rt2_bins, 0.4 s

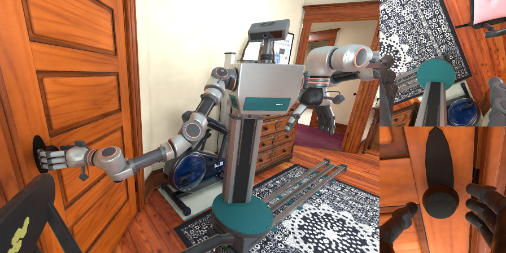R 401 -954 912, -27 -96 0, 96 -27 0, 68, tips 0 -45 144, 23 40 146, 0 40 146, -23 40 146. L 483 -34 1029, 0 0 -100, 0 -100 0, 126, tips 0 76 145, 23 -74 147, 0 -74 147, -23 -74 147. Base. Camera 1051 -526 1206, -95 11 -29, 10 99 3

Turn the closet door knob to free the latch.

0 122 106 128 128 128 128 146 128 133 128 128 124 128 128 124 128 128 124 128 128 128 128 128 128 128 0 128 128 128 128 128 128 128 128 128 128 128 128 128 128 128
